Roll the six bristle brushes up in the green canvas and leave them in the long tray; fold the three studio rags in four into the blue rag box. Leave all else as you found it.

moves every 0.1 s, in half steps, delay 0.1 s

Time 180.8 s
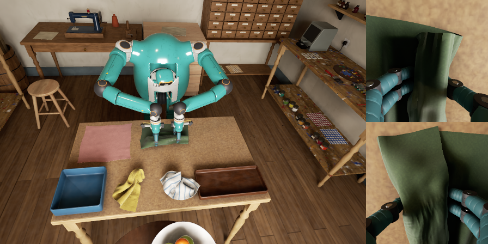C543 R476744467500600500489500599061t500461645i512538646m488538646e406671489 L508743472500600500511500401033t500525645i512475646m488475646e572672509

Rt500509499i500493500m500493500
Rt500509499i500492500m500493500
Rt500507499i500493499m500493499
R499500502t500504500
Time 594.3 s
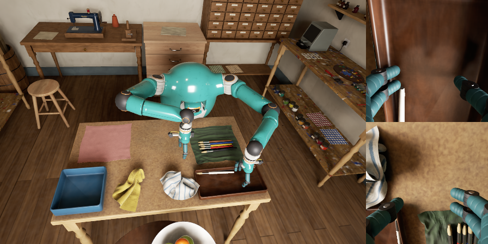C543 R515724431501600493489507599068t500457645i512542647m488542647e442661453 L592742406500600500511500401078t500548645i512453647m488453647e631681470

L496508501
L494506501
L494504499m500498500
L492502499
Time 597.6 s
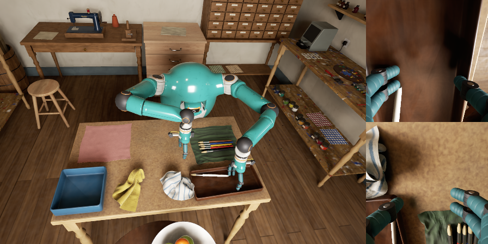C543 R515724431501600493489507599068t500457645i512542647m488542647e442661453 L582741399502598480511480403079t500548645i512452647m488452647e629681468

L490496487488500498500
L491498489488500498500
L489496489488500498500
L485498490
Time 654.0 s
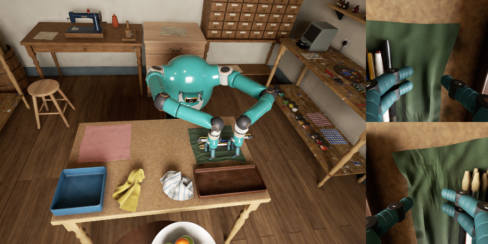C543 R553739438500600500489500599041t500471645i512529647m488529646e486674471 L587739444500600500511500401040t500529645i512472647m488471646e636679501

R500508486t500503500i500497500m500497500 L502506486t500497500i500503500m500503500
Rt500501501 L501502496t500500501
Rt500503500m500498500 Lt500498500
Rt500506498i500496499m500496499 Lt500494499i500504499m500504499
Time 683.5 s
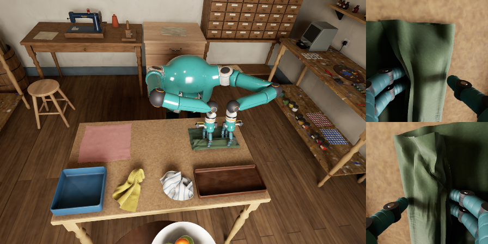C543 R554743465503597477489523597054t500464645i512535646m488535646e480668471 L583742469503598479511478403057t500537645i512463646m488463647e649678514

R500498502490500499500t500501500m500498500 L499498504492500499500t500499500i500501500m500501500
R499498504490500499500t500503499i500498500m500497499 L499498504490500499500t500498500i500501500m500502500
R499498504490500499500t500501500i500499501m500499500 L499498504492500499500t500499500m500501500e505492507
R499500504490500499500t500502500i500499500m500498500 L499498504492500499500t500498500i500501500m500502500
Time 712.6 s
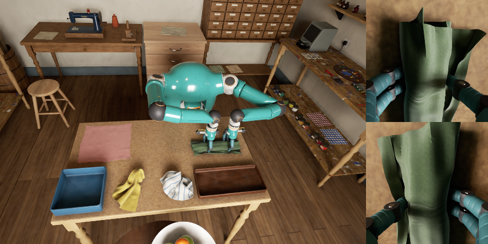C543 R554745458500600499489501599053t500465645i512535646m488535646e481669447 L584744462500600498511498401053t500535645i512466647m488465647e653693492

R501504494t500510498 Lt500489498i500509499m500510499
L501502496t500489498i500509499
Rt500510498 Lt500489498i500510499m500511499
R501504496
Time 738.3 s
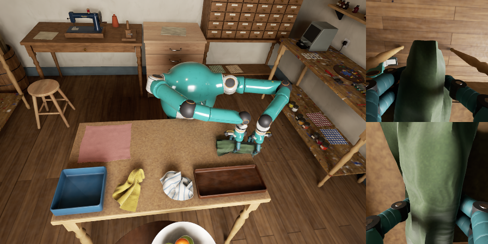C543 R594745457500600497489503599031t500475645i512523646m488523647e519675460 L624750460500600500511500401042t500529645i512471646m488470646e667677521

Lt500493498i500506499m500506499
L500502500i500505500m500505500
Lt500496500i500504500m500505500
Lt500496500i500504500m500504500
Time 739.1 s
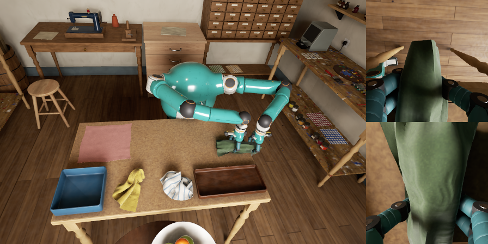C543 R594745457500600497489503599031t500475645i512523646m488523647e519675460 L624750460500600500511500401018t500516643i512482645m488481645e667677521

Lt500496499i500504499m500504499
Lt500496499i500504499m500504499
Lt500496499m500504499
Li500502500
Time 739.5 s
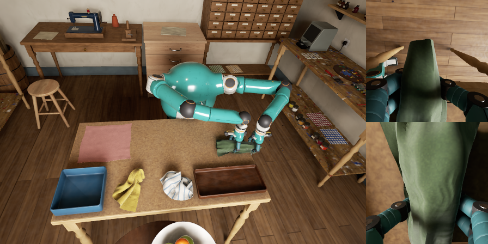C543 R594745457500600497489503599031t500475645i512523646m488523647e519675460 L624750460500600500511500401010t500513643i512487645m488485645e667677521

Li500502500m500503500
Lt500497500i500502500m500503500
hold
Li500502500m500504499
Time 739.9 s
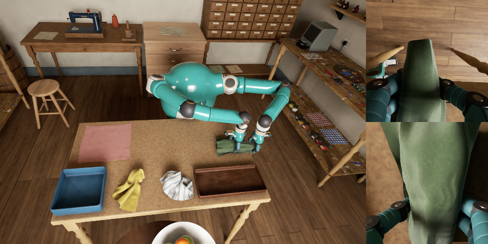C543 R594745457500600497489503599032t500475645i512523646m488523647e519675460 L624750460500600500511500401006t500511643i512489644m488487645e667677521

Lt500496499i500502500m500504499
Li500502500m500504499
Rt500501500 Li500502500
Lt500497499i500502500m500504499
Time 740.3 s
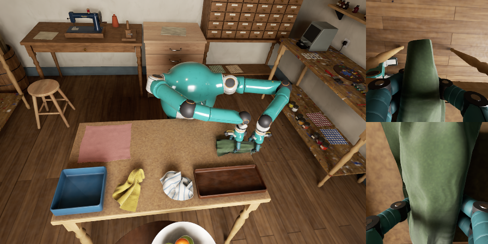C543 R594745457500600497489503599032t500474645i512524646m488524647e519675460 L624750460500600500511500401003t500509643i512491644m488488645e667677521

Lt500497499
hold
Lt500497499i500501500m500503500
Lt500498500
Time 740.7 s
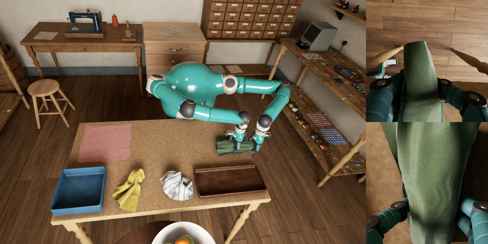C543 R594745457500600497489503599033t500474645i512524646m488524647e519675460 L624750460500600500511500401000t500508643i512492645m488490644e667677521

L500500502t500499500m500501500
Rt500501500i500501500m500501500 L500498502t500501501i500499501m500500501
R502500500t500498500i500503500m500503500 L500496500
Rt500495500i500506500m500506500 L500494500t500502501i500498501m500499501
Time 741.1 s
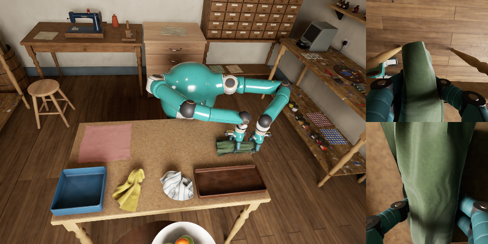C543 R594745457500600497489503599032t500474645i512524646m488524647e519675460 L624750461500600500511500401000t500508643i512492645m488491645e667677521

R502502500502500500500t500494500i500506500m500507500 L498494500
Rt500495500i500505500 L498490500
Rm500504500 L498486500t500501501
R502500500t500498500i500502500m500504500 L500484500
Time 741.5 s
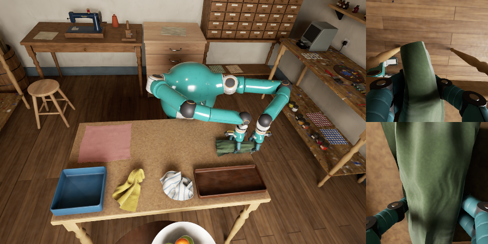C543 R594745457500600498489502599044t500469645i512530646m488529647e519676461 L624748461500600500511500401002t500509644i512491646m488490646e667677521

L500482500
R502502500502500500500m500503500 L500482500i500499501m500499500
Rt500499500 L498484500
Ri500501500 L498484500
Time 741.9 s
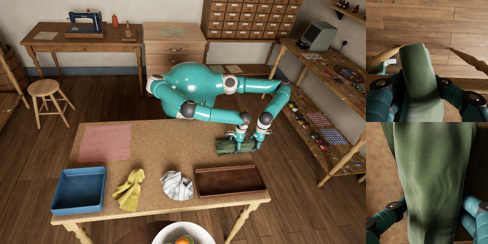C543 R594745457500600499489501599048t500467645i512532646m488532646e520676461 L623744461500600500511500401004t500511645i512490646m488489646e666675521

R502502500t500499500 L500482500
Rt500498500i500501500m500502500 L500482500
R502502500 L498484500
R502502500502500500500t500502500i500499500m500499500 L498488500
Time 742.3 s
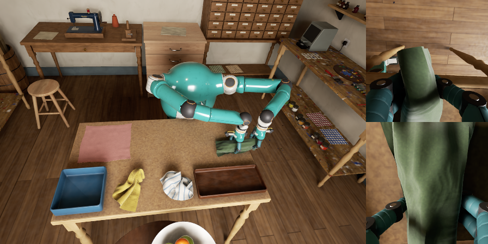C543 R594745457500600499489501599049t500467645i512532646m488533646e520676461 L623741461500600500511500401005t500511645i512490647m488488646e666674522

Rt500506499i500496500m500496500
Rt500509498i500494499m500493499
Rt500509498i500493499m500493499
Rt500508499i500493499m500493499 L500498500
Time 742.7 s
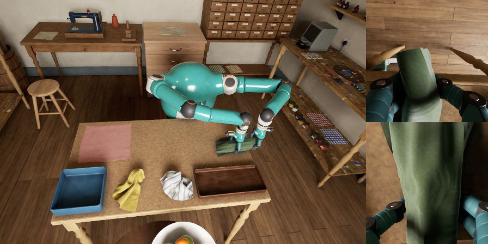C543 R595745457500600500489500599040t500472644i512529646m488529646e520677461 L623739461500600500511500401005t500511645i512490647m488488646e666674521

Rt500506499i500494499m500495499
Rt500505500i500494500m500495500
R500500498502500500500t500505500i500495500m500495500
Rt500505500i500496500
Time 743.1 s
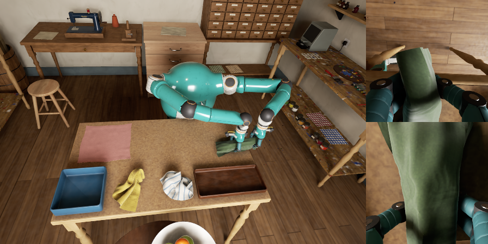C543 R595745457500600500489500599029t500478643i512523645m488524645e520677461 L623739461500600500511500401005t500511645i512490647m488488646e666674522

Rt500505499i500495499m500496499
Rt500505499i500495499m500496499
Rt500504499i500495499m500496499
Rt500504500
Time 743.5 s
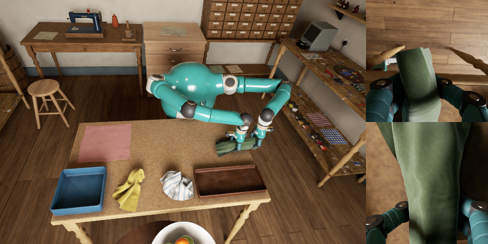C543 R595745457500600501489499599019t500483643i512519645m488519645e520677461 L623739461500600500511500401005t500511645i512490647m488488646e666674522

Ri500497499m500497500
Rt500503500i500497500
R500502500502500500500t500504499i500496500m500497500
Rm500497500
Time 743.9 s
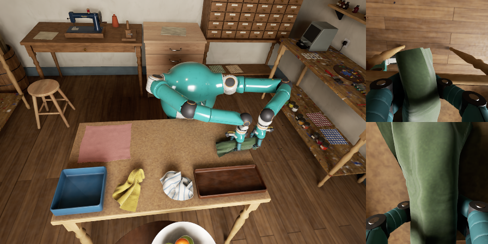C543 R595745457500600501489499599014t500485644i512516645m488516644e520677461 L623739461500600500511500401005t500511645i512490647m488488646e666674522

Rt500504499i500496500
Rm500498500
Rt500504499i500497499m500498500
Ri500497499m500498500
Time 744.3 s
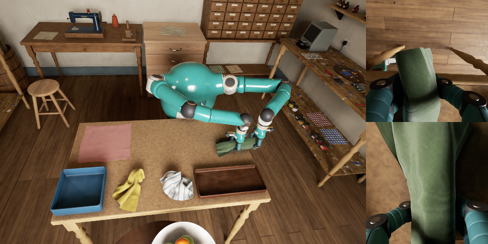C543 R595745457500600502489498599008t500488643i512513645m488513644e520677461 L623739461500600500511500401005t500511645i512490647m488488646e666674522

Ri500497499m500498500
Rt500503500m500498500
hold
Ri500498500m500498500
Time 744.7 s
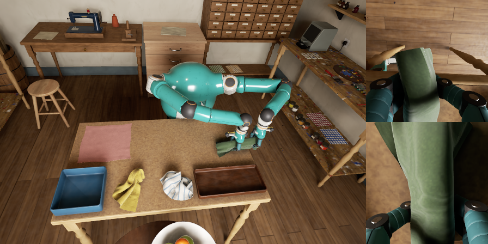C543 R595745457500600502489498599004t500490643i512511645m488511645e520677461 L623739461500600500511500401005t500511645i512490647m488488646e666674522

Rt500503499i500497500m500498500
Rm500498500
Rt500503499i500497500m500498500
R500500500t500503499i500497499
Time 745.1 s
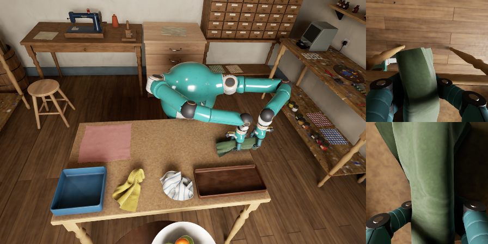C543 R595745457500600502489498599002t500491643i512510645m488510645e520677461 L623739461500600500511500401005t500511645i512490647m488488646e666674522

R498496500i500497499 L500498500
R498490500 L498496498
R496484497498500500500 L496494497
R495482495t500502500i500498500 L496492497
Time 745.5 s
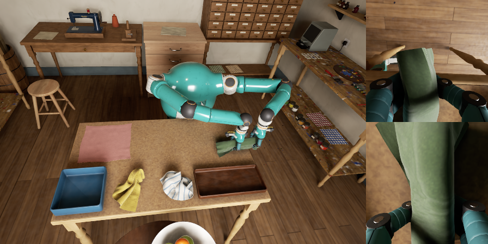C543 R594745457500600502489498599001t500491643i512510645m488509645e520677461 L623739460500600500511500401005t500511645i512490647m488488646e666674521

R495480495 L496492497
R494480497t500501500 L494494497
R495482495498500500500t500501500i500499500m500501501 L494494497
R493484493t500500501 L492494497
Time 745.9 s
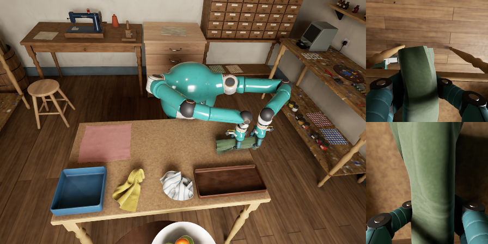C543 R593740456500600501489499599001t500491644i512510645m488508645e518674460 L622737460500600500511500401005t500510645i512490647m488488646e666674520

R489488492t500499501i500500501m500502501 L489494492
R485490490498498500500 L485496490
R478490485 L478496485
R470492480498500500500 L472496482498500500500
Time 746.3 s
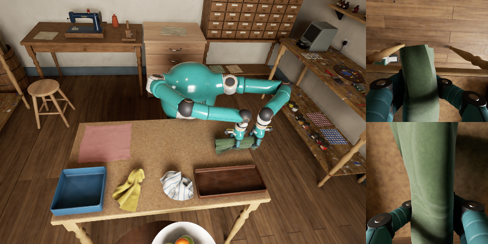C543 R591738455500600500489500599003t500490645i512510646m488510646e516672459 L620736458500600500511500401005t500510645i512490647m488488646e666676518

R465494477 L467496477
R463494475 L463496473498500500500
R463494473498500500500t500500501 L463498471498500500500
R463494471 L463498471
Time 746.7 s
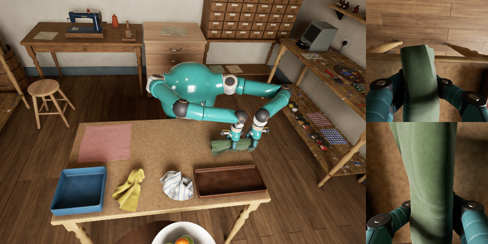C543 R584736450500600499489502599004t500490645i512511647m488510646e509670455 L613735454500600499511499401005t500510645i512490647m488488646e663680510

R468494470498500500500 L465498471498500500500
R470496470m500500501 L470498470496500501500
R474498470498500500500 L474500468
R478500469t500501499 L478500469498500500500
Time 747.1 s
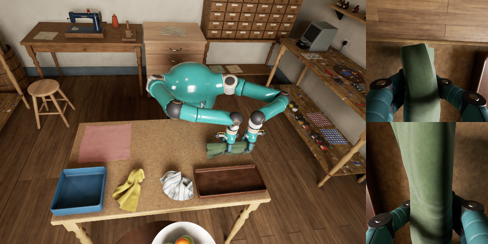C543 R576735443501600497489503599005t500489646i512510647m488511646e502669452 L605735447500600497511497401005t500510645i512490647m488488646e659683501

R480500467498500500500m500499500 L478500467496500499500
R480500465496500499500 L480500465
R481500463 L481500463
R483500461498500500500e489494494 L483500461496500499500e476500469
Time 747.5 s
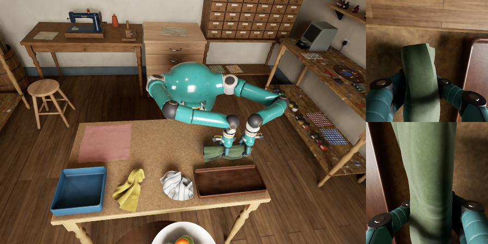C543 R571735435501600495489505599005t500489645i512510647m488511647e496670450 L600735439500600495511495401005t500510645i512490647m488488646e654686492

R485500460496500499500 L485500460
R487498462 L487498462496500499500
R491500464496500499500 L491502464496500499500
R495498463 L495500463
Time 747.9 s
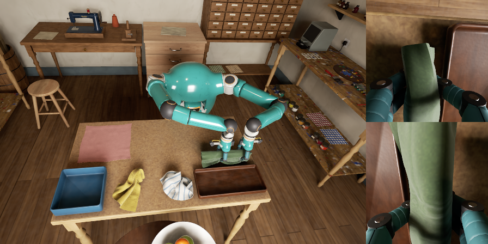C543 R568735428501600493489507599005t500489645i512510647m488511647e495669449 L597735432501600493511493401005t500510645i512490647m488488646e650687487

R498498466496500499500 L499500464496500499500
R500500466 L500500466
R500500466496500499500 L500500468496498499500
R500500466496500499500 L500500466496498499500
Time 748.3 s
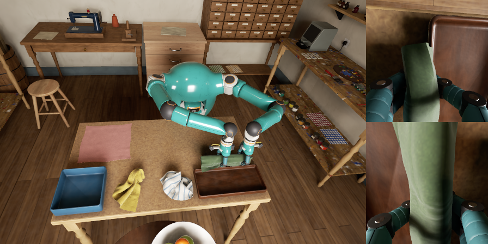C543 R567735420501600491489509599005t500489645i512510647m488511647e495670449 L596735424501600491511491401005t500510645i512490647m488488646e647687483

R502500466496500499500 L500500466496500499500
R502500466496500499500 L502502466496500499500
R502500468496500499500 L502502468496500499500
R502500468496500499500 L502502468496500499500
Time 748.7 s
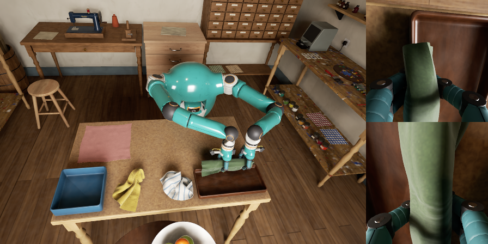C543 R567735413501599488489512599005t500489645i512510647m488511647e498672450 L596735416501599488511488401005t500510645i512490647m488488646e643688480

R504502470 L502502472
R506502473 L503502474498500500500
R505502474 L503502474
R503504476 L503504476
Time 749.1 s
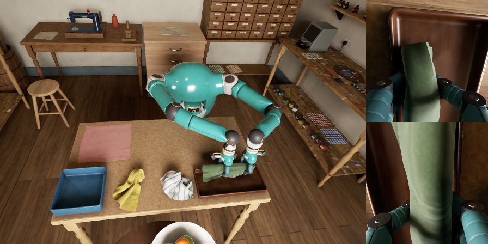C543 R568736406501599487489514598005t500489645i512510647m488511647e502674451 L597735410502599486511486402005t500510645i512490647m488488646e640688477

R503508476 L503508478
R503510478498500500500 L503512478
R502508482 L502510482
R502506486 L502508486
